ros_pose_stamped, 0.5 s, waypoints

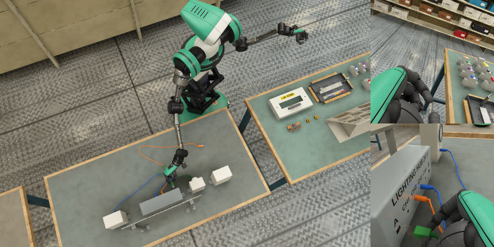R 447 -766 53, 52 -34 -78, -45 -89 9, 2, tips 15 35 124, 16 60 126, 7 45 63, -10 43 56, -22 42 51. L 442 591 255, 82 1 -57, 0 -100 -2, 6, tips 18 -32 106, 18 -62 108, 6 -43 74, -10 -40 66, -22 -39 60. Base. Camera 755 -925 1948, -27 25 -93, 71 71 -1
right_pose: {position: {x: 0.4468, y: -0.7657, z: 0.0525}, orientation: {x: 0.922, y: -0.205, z: 0.308, w: 0.116}}
right_gripper: {position: 0.0019}
right_thumb: {thumb_x: 0.0147, thumb_y: 0.0354, thumb_z: 0.1243}
right_index: {index_x: 0.0156, index_y: 0.0600, index_z: 0.1256}
right_middle: {middle_x: 0.0065, middle_y: 0.0446, middle_z: 0.0630}
right_ring: {ring_x: -0.0101, ring_y: 0.0433, ring_z: 0.0562}
right_little: {little_x: -0.0218, little_y: 0.0419, little_z: 0.0506}
left_pose: {position: {x: 0.4415, y: 0.5906, z: 0.2548}, orientation: {x: -0.887, y: 0.006, z: -0.461, w: 0.007}}
left_gripper: {position: 0.0063}
left_thumb: {thumb_x: 0.0180, thumb_y: -0.0315, thumb_z: 0.1061}
left_index: {index_x: 0.0178, index_y: -0.0624, index_z: 0.1078}
left_middle: {middle_x: 0.0062, middle_y: -0.0433, middle_z: 0.0742}
left_ring: {ring_x: -0.0103, ring_y: -0.0400, ring_z: 0.0658}
left_little: {little_x: -0.0216, little_y: -0.0387, little_z: 0.0597}
base: {forward: 0.0000, left: 0.0000, turn_left: 0.000}

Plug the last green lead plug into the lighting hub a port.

right_pose: {position: {x: 0.4586, y: -0.7698, z: 0.0473}, orientation: {x: 0.921, y: -0.197, z: 0.310, w: 0.127}}
right_gripper: {position: 0.0000}
right_thumb: {thumb_x: 0.0166, thumb_y: 0.0502, thumb_z: 0.1194}
right_index: {index_x: 0.0180, index_y: 0.0451, index_z: 0.1206}
right_ring: {ring_x: -0.0102, ring_y: 0.0435, ring_z: 0.0561}
right_little: {little_x: -0.0214, little_y: 0.0419, little_z: 0.0505}
left_pose: {position: {x: 0.4421, y: 0.5906, z: 0.2545}, orientation: {x: -0.887, y: 0.006, z: -0.461, w: 0.007}}
left_gripper: {position: 0.0064}
left_thumb: {thumb_x: 0.0180, thumb_y: -0.0313, thumb_z: 0.1061}
left_index: {index_x: 0.0181, index_y: -0.0628, index_z: 0.1075}
left_middle: {middle_x: 0.0066, middle_y: -0.0437, middle_z: 0.0736}
left_ring: {ring_x: -0.0103, ring_y: -0.0401, ring_z: 0.0657}
left_little: {little_x: -0.0210, little_y: -0.0392, little_z: 0.0595}
base: {forward: 0.0001, left: 0.0000, turn_left: 0.000}
